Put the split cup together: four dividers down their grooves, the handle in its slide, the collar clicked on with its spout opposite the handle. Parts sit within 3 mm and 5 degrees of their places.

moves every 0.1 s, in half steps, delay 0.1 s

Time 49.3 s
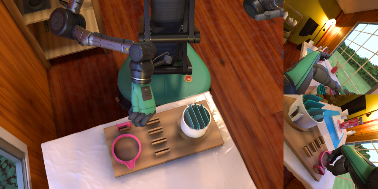C564 R486715334453586482541503409006t515536624i524557625m506557625r490540566l479540559e431693411 L576646362408514464466517593096t515512623i521394624m504394625r487393622l472396602e606714450

R475520500498520505500
R494506500501506502500
hold
hold
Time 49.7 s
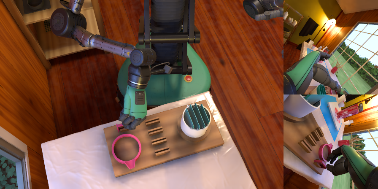C564 R481719334449585486528501404006t515536624i524557625m506557625r490540566l479540559e432695412 L576646362408514464466517593096t515512623i521394624m504394625r487393622l472396602e606714450

hold
R501510502t500497500i500504500m500504500
R498520501t500492500i500509500m500509500
R498530501
R498534501
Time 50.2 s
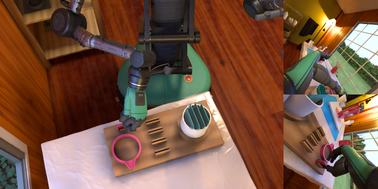C564 R481722334449585486528502404017t515531624i524563625m506563625r490540566l479540559e432695413 L576646362408514464466517593096t515512623i521394624m504394625r487393622l472396602e606714450

R500532500
R501522502
R501510502
hold
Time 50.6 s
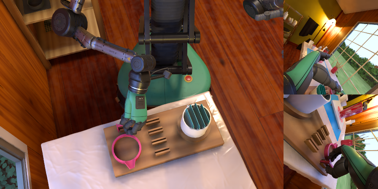C564 R481728334449585486528502404023t515528624i524566625m506566625r490540566l479540559e432697415 L576646362408514464466517593096t515512623i521394624m504394625r487393622l472396602e606714450

R500500500
hold
Rt500502500i500498500m500497500
Rt500504500i500496500m500495500
Rt500504500i500496500m500495500
Rt500504500i500496500m500495500
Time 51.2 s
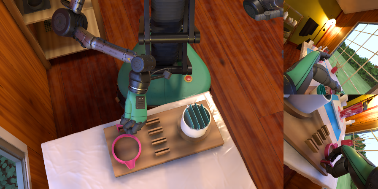C564 R481728334449585486529502404017t515531624i524563625m506562625r490540566l479540559e432697415 L576646362408514464466517593096t515512623i521394624m504394625r487393622l472396602e606714450

Rt500503500i500496500m500495500
Rt500503500i500496500m500495500
Rt500503500i500495500m500495500
Rt500503500i500495500m500495500
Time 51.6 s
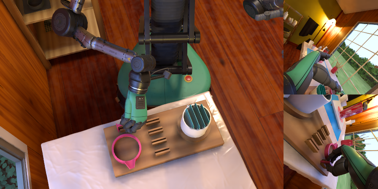C564 R481728334449585486529502404008t515535624i524559625m506557626r490540566l479540559e432697415 L576646362408514464466517593096t515512623i521394624m504394625r487393622l472396602e606714450

Rt500499500i500495500m500499500
Rt500501500i500498500m500498499
Rt500507498i499497499m499496498r500500499l500500499
Rt501514496i499495498m499493497r500500497l500500497
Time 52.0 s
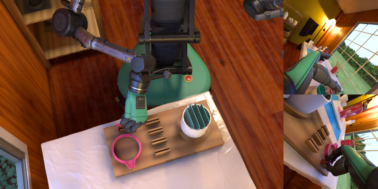C564 R481728334449585486529501404006t515534625i524555626m507555626r490540566l479540559e432697415 L576646362408514464466517593096t515512623i521394624m504394625r487393622l472396602e606714450

Rt502518494i498493497m499491496
R500498500r500500497
R500496500t502517494i498492497m500491496r500500497l501501498
R500494500l501501498
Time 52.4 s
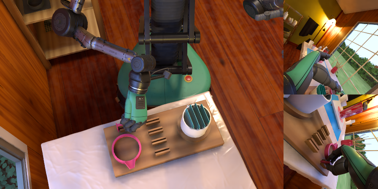C564 R481728334449585486529502404003t515536624i523555625m506554626r490540562l479540557e432697415 L576646362408514464466517593096t515512623i521394624m504394625r487393622l472396602e606714450

R500488500r500500497l501501498
R500472500t501517494l500500498e496488489
R501458502500498500500r500501497l500500498
R511452509501488502500
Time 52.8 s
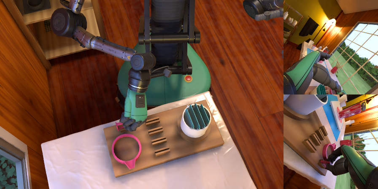C564 R481724334449585486529501404003t515536624i523555625m507554626r490540559l479541554e431696414 L576646362408514464466517593096t515512623i521394624m504394625r487393622l472396602e606714450

R525452517501474502500r500501498l500501498
R541464526502458499500
R550476534502448499500
R552482535502444499500r499501499
